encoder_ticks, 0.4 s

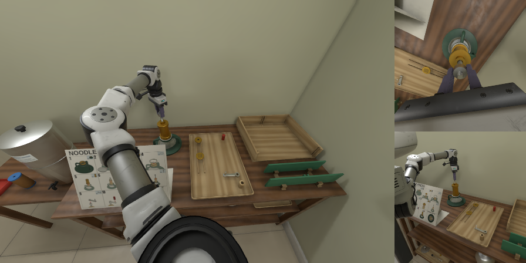R joints -42 106 102 57 70 89 -144, 880 159 264, 1 1 -100, 76 65 1, 29. Torso joints 667. Base. Camera 252 -6 703, 73 -5 -69, -7 -100 0
1568,3257,3210,2700,2847,3057,413,29,667,0,0,2048

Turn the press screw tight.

1571,3249,3206,2694,2855,3058,490,23,667,0,0,2048
